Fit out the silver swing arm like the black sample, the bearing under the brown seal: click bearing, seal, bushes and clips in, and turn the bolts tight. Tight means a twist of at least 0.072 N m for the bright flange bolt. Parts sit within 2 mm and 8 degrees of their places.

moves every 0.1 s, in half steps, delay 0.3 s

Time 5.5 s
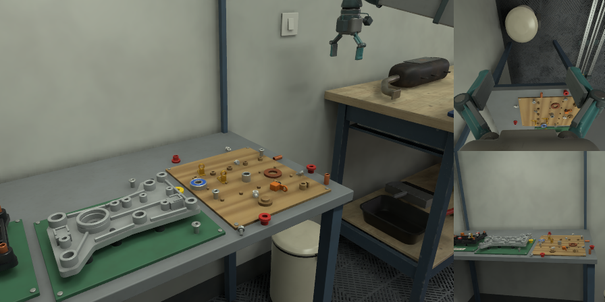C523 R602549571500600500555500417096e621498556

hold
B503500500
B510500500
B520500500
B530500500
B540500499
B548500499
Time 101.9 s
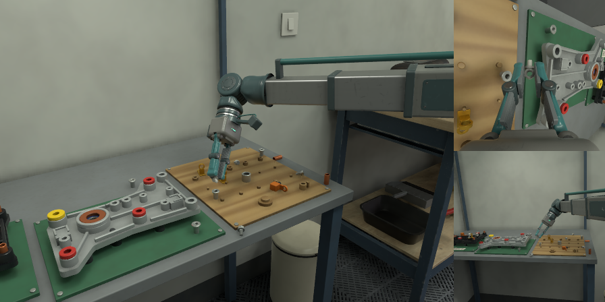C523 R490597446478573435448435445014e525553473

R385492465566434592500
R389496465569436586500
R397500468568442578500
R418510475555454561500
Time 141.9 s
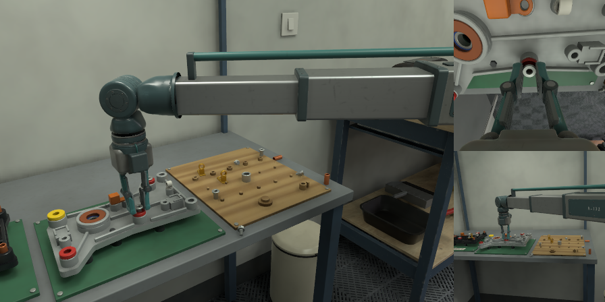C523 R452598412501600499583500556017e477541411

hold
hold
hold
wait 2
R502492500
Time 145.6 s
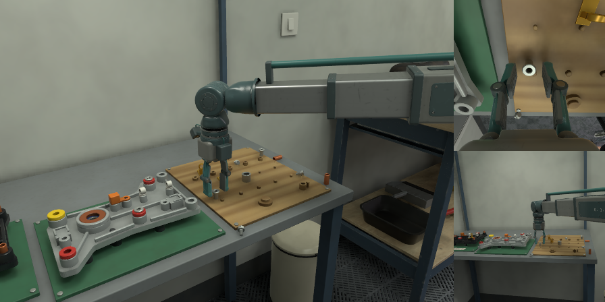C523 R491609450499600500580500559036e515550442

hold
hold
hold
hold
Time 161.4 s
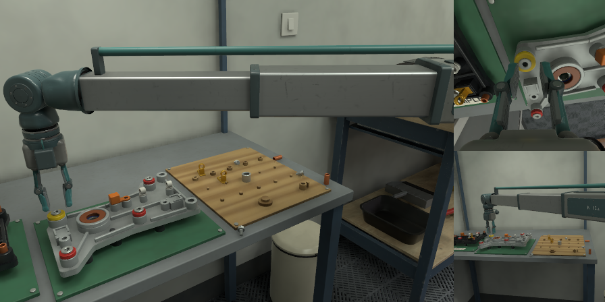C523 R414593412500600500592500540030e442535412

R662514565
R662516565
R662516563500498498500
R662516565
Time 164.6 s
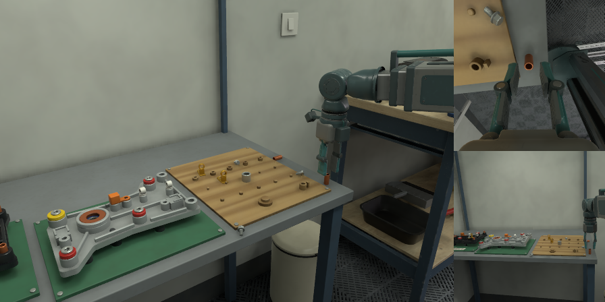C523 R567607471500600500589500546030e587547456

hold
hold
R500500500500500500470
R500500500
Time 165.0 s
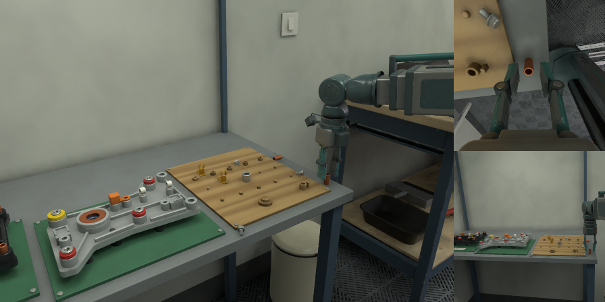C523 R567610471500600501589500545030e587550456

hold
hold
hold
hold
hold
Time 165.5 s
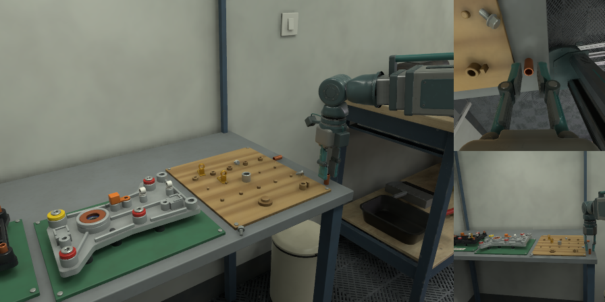C523 R567610471500600501589500545016e587550456

hold
R500486500
R496468498
R485438492
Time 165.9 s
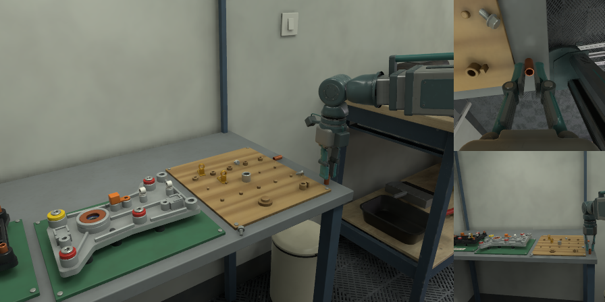C523 R567610471500600501589500545013e587550456

R466414482
R432410464
R399424448498502500500
R373452433
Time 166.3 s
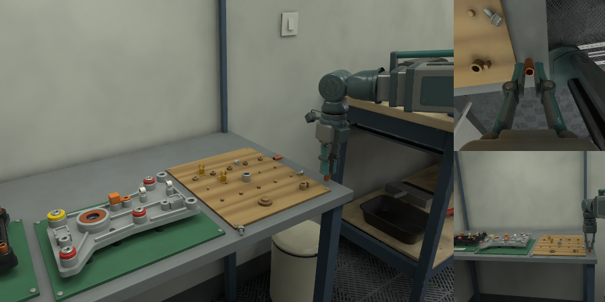C523 R566606471500600501589500545013e586547456

R360476425498504500500
R352492423
R352500423500504502500
R350504422
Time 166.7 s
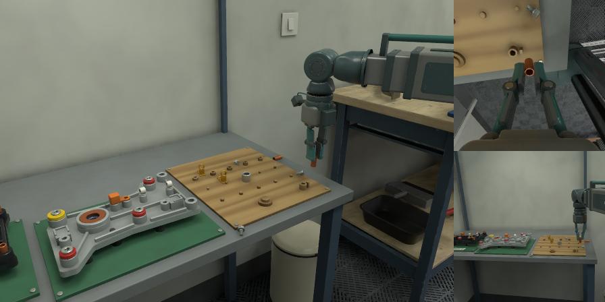C523 R550592463500600500589499545013e568536449

R352504421
R350504420500502502500
R350504422498504500500
R350504422
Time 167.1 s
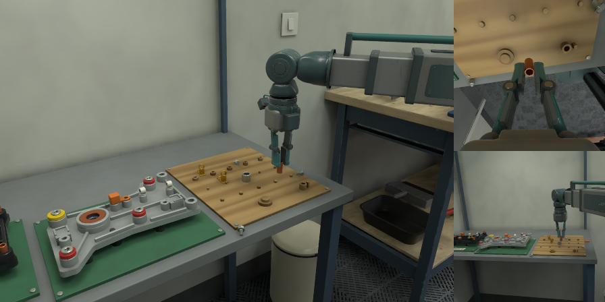C523 R525592450500600501590499543013e546536440

R354504423498504500500
R364504426
R377504434500502502500
R405504449
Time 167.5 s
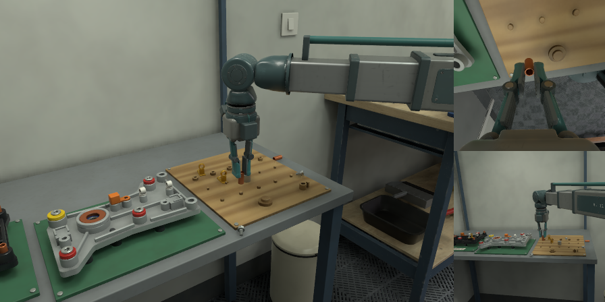C523 R504593439501600500591499542013e528536433

R433502466
R464500482
R483500492
hold
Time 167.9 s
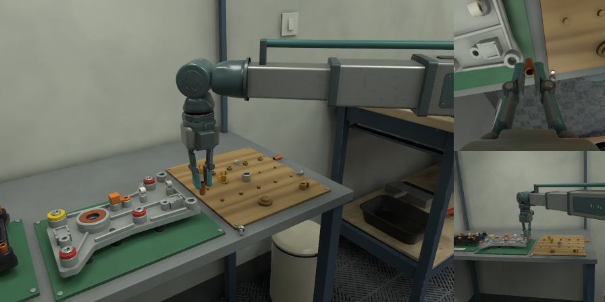C523 R483593429500600500591499540013e507537424

hold
hold
R500506500
R500514500500502500500
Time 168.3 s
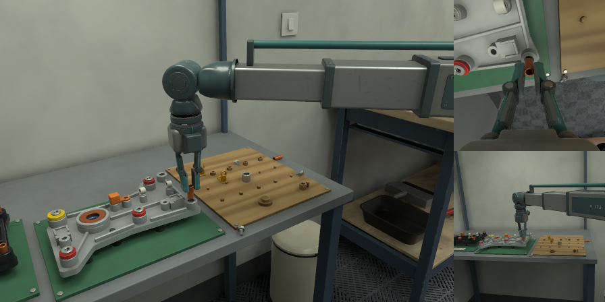C523 R478594426500600500591500540013e503537422

R500522500
R500526500
R500526500
R500526500
R500522500
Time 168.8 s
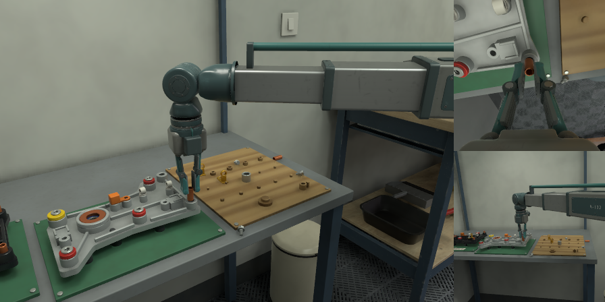C523 R478595426500600500592500540013e503538422

hold
hold
hold
hold
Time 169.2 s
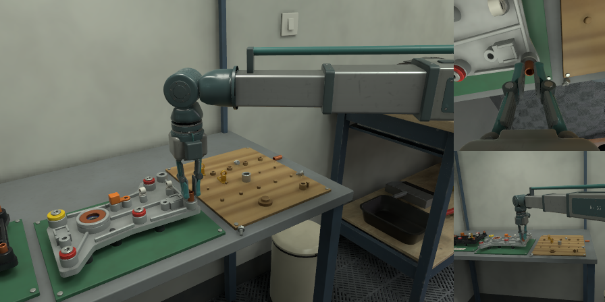C523 R478598426500600500592500540013e503541422

R498516500
R498520500
R498524500
R500526500
hold
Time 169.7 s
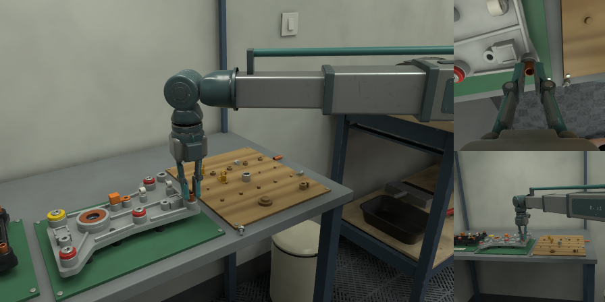C523 R478598426500600500592500540013e503541422

hold
R500514500
R500510500
R500504500
R500502500
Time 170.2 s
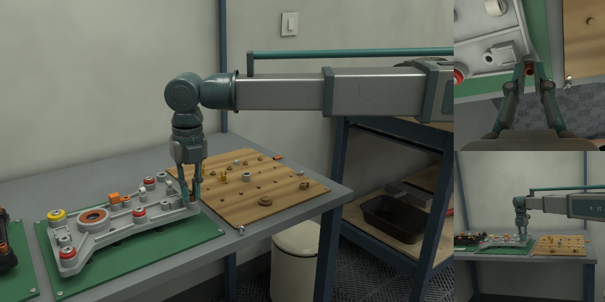C523 R478600426499600500592501539013e503542422

R500500500
hold
hold
R500500500500500498511
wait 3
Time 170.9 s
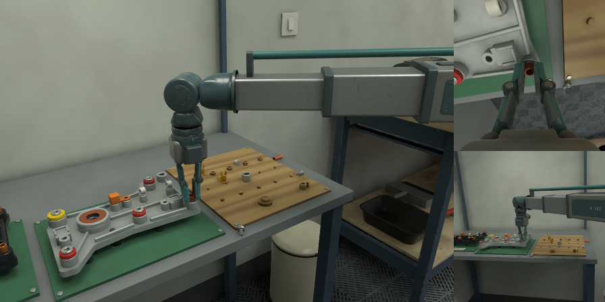C523 R478600426500600500592500540013e503542422

hold
hold
R500494500
R500480502
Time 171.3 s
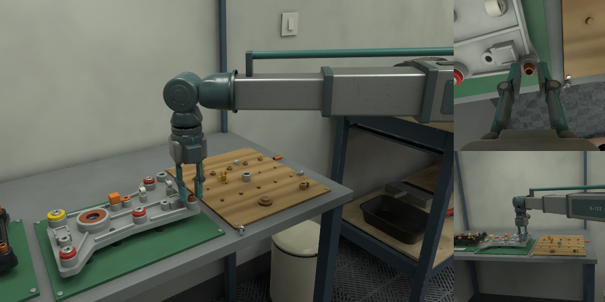C523 R478599426500600500592500539024e503542422

R510462515500506498500
R528442539502518496500
R548444572505532494500
R569464604509546493500
R584490624511556491507
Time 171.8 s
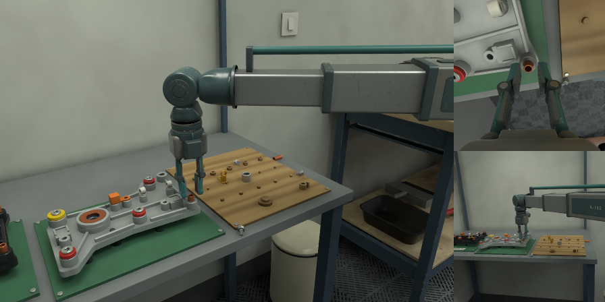C523 R479596427501600500592499538024e503540423

R591510635513560489500
R595520638515562490500
R593524637515562490500
R593526637517562492500
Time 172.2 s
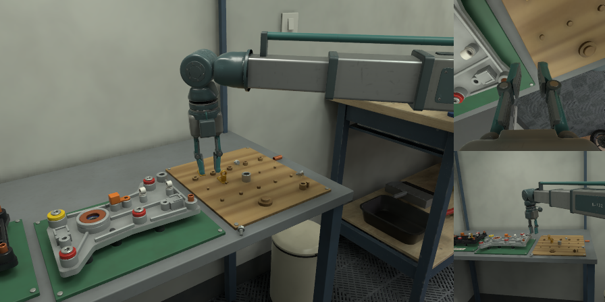C523 R490590444505600504599494513024e510534433

R593526637519562492500
R595528640519560492500
R595526640521560494500
R595526640523560495500
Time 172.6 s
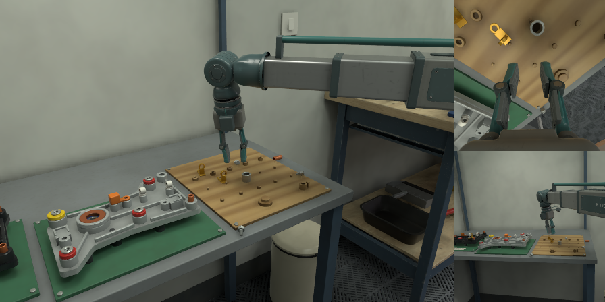C523 R506594466513599509597489478031e520537450

R593526637523560497500
R589526633523558497500
R582524624522554499500
R569520603520544498500
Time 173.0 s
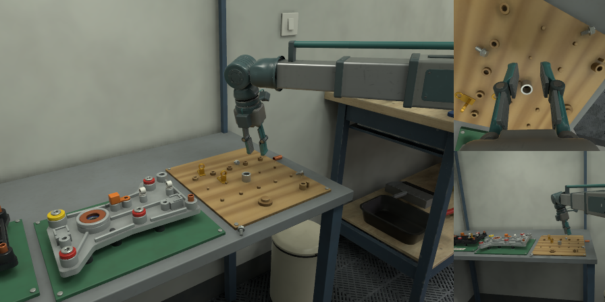C523 R521598489520597514583491445031e530542467

R552514576516532498500
R533508546510520499500
R515504524
hold
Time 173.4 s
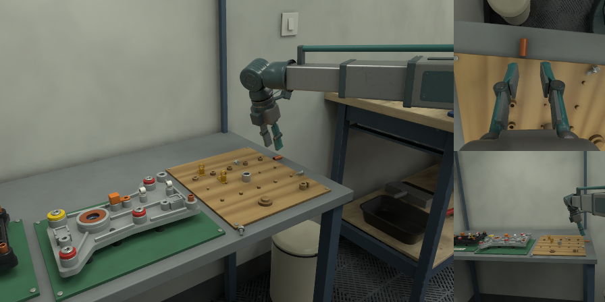C523 R534602508526595519563498423031e539546482

hold
hold
R502508502495500507500
R506516505488502517500
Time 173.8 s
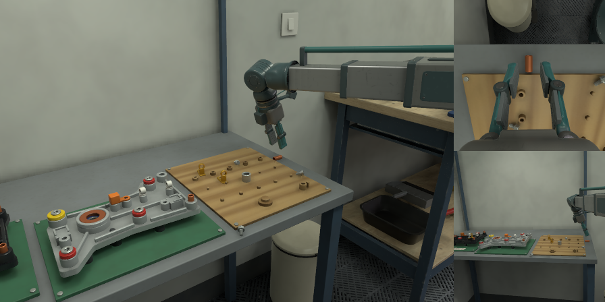C523 R537603512527594520558500419031e542548486

R511530509476504533500
R515542512466506546500
R513550512471504543500
R509550509480504530500
R504540504
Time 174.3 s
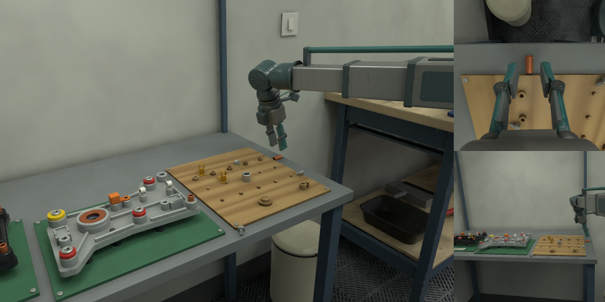C523 R538605513520597514558500418031e546548489

R500528502495500506469
hold
R500506500
hold
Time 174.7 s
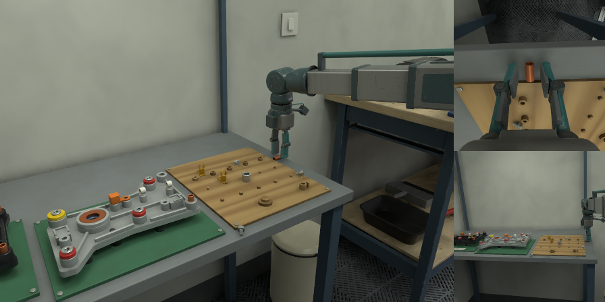C523 R540614515501600501555500417031e558554497

hold
hold
hold
hold
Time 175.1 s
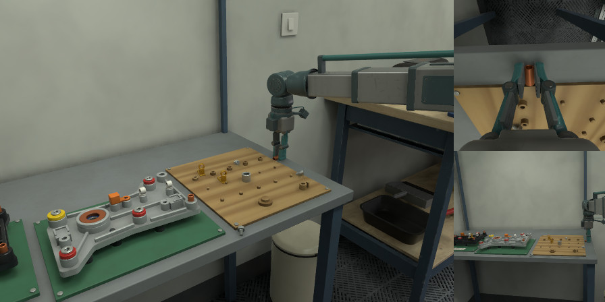C523 R540615515500600500556500417013e558555497

R500486500
R496470502
R479440504500492500500
R457420509500484500500
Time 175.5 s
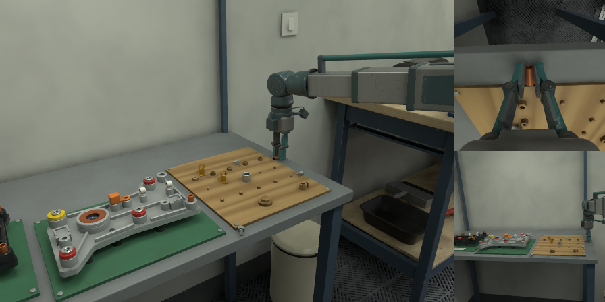C523 R540615515500600500556500417013e558555497

R418420517500468500500
R385438523500456500500
R370484525500452500500
R380528525500456500500
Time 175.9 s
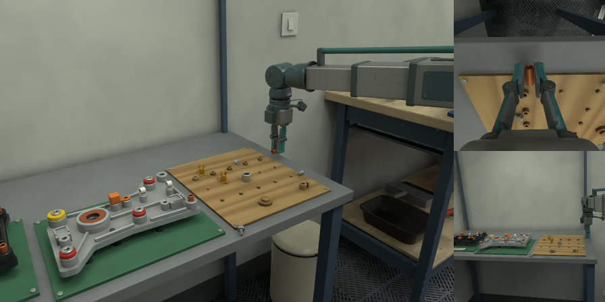C523 R536605515500600500560500420012e552546499

R420562517500470500500
R459574509
R488560503
R498540500
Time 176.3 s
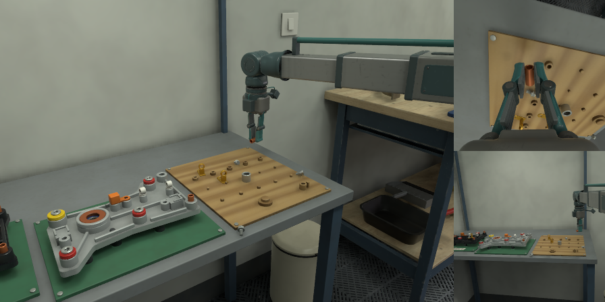C523 R519602519501600500577500436012e537544503

hold
R500508500
hold
hold
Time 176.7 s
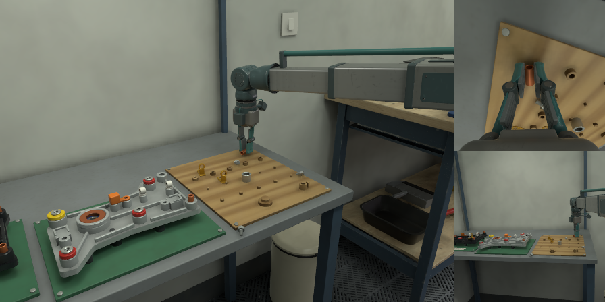C523 R513612520501600500581500441012e532553504

hold
R500502500500500500515
hold
hold
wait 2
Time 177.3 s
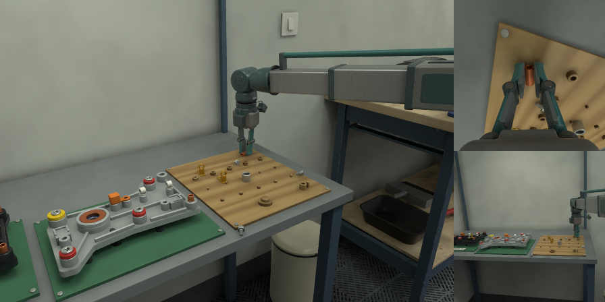C523 R513613520500600500581500441012e532554504

hold
R500492500
R500480500
R498472496516500488500
R495472491542500471500
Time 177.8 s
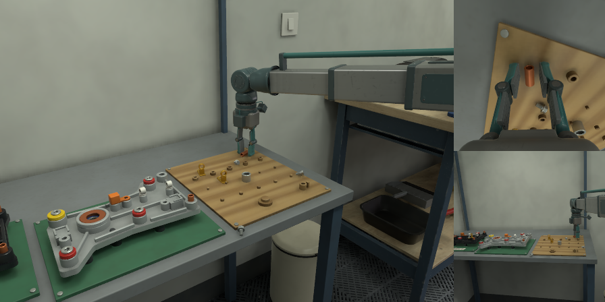C523 R513613520500600500581500441028e532554504

R489476487568500451500
R488476483585500439500
R486474482592500434503
R484472482592500434500
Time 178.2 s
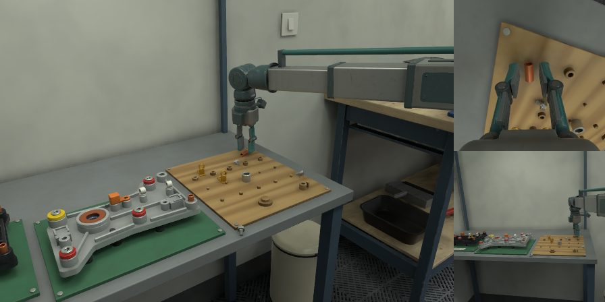C523 R513610520506600508581499441028e529551500

R484474482581500443500
R488480484563498457500
R491486489541498473500
hold
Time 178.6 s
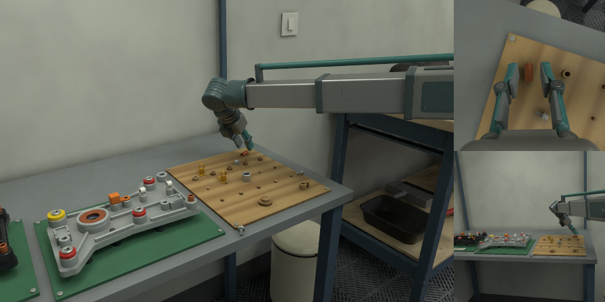C523 R511606517538577551581499441031e512559477

hold
hold
hold
R500514500
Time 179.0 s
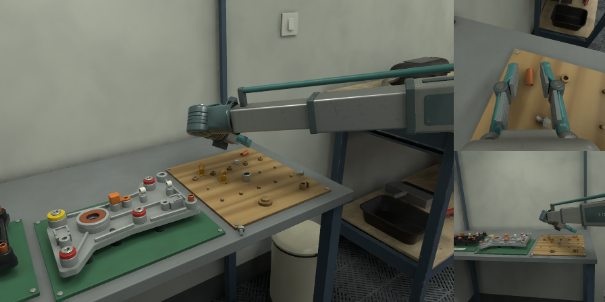C523 R510603515551550570581500441031e503570466

R500526502
R500544502
R500550500500502500500
R500542500
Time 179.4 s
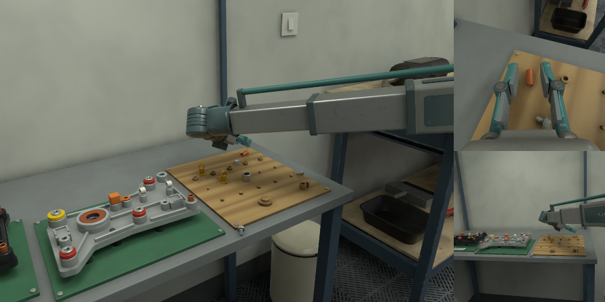C523 R510604515551550570581500441031e503572466

R500528500
R502516500500500500500
hold
R500502500
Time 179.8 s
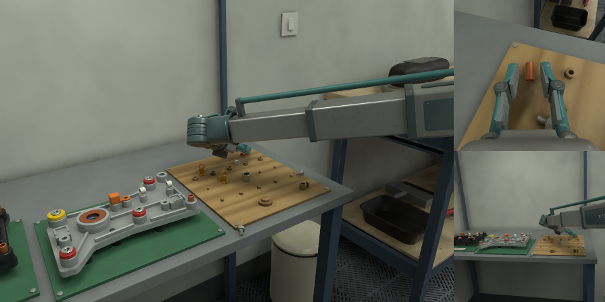C523 R510611515551550570581500441031e503577466

R500500500500500500469
hold
hold
hold
hold
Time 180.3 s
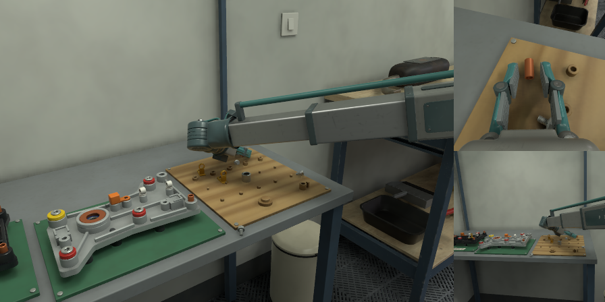C523 R510613515551550570581500441031e503579466

hold
hold
hold
hold
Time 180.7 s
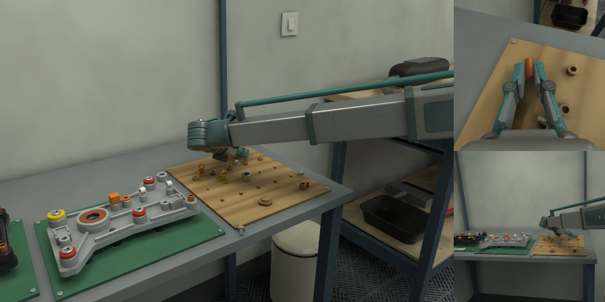C523 R510613515552550570581500441013e503579466

hold
R498486500
R496468498498500502500
R487438486493500509500
R475418471486502519500
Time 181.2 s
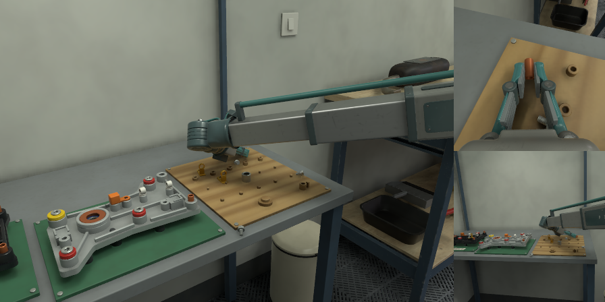C523 R510613515552550570581500441013e503579466

R448414444472504537500
R421426416455506555500
R399454394442510570500
R389476381433512577500
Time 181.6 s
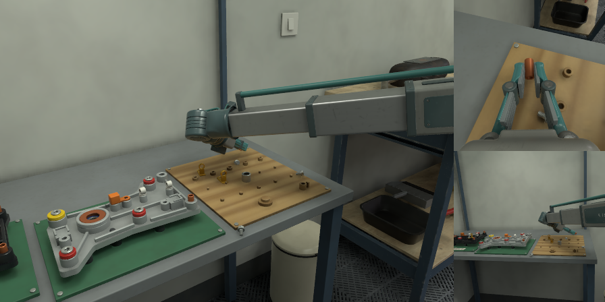C523 R507603513549556567580502440013e502564465

R382494374429514578500
R380500371425516578500
R378502369423518576500
R380500371421518573500
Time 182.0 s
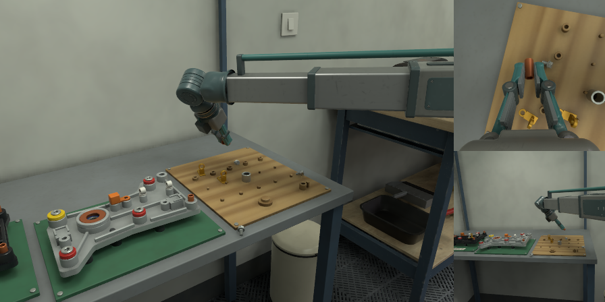C523 R494596499528584547575511435013e501547463

R387498380424518568500
R397498394429514560500
R421498418444512546500
R446500443460508534500
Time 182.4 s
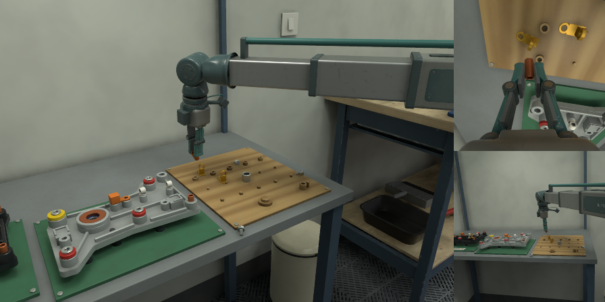C523 R474596478491599507564512424013e503539464

R469500468
R487502486489502509500
hold
hold
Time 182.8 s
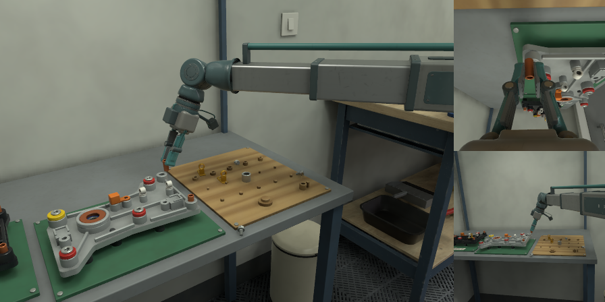C523 R460595463462590477556502417013e504543466

hold
R500510500
R500518500
R500524498500500498500
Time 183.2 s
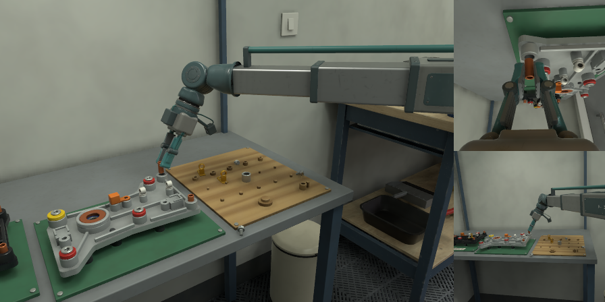C523 R458595461459587473555500417013e505545467

R500524500
R500522500
hold
R500516500
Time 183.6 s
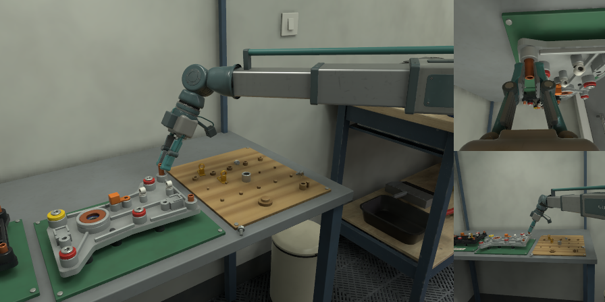C523 R458597461459587473555500417013e505546467

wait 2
R500514500500500498511
hold
R498514500
hold
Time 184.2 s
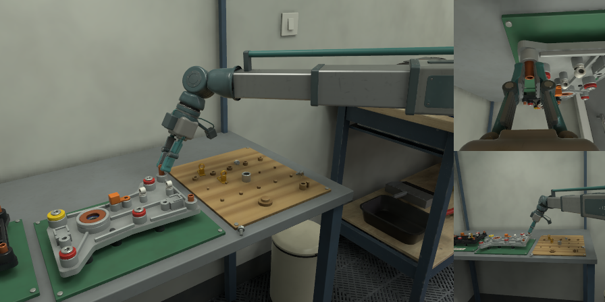C523 R458598461458587473555500417013e505548467

R500492500
R500482500
R500468500505500491500
R496456498515500478500
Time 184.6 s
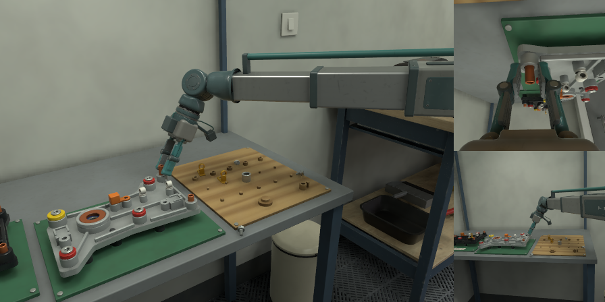C523 R458600461459587473555500417024e504549467

R493460495527500461500
R487476490539498444500
R487490492541500440476
R489496495536500450500
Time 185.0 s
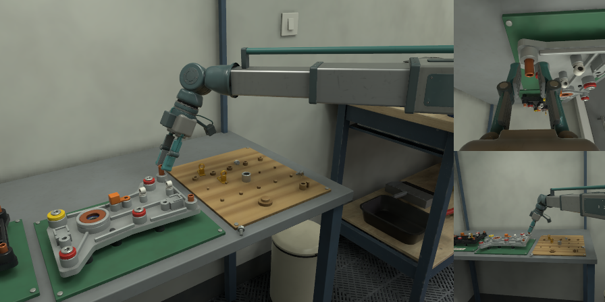C523 R458596461463589475555499417024e502544466

R494498497524500465500
hold
R498506498
R500516500
